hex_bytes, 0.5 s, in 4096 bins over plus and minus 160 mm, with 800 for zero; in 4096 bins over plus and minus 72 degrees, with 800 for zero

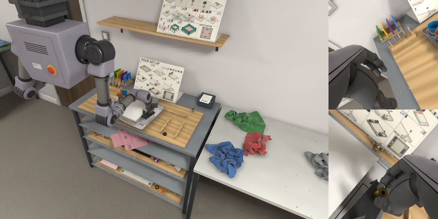R -84 935 1194, 0 100 0, 43 1 90, 11, tips 15 31 124, 21 59 125, 5 55 125, -12 43 56, -28 40 51. L -645 767 1389, -4 100 -8, -39 -9 -92, 57, tips 15 -11 124, 24 -82 125, 5 -83 126, -11 -40 66, -27 -38 60. Base. Camera 1019, 1 61 79, 100 -2 0

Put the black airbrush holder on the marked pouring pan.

86D7EE8037FC7F9796FFF80080080080080080080080080080080080080080080080080080080080080068D800800800800800800800800800800800800800800800800800800
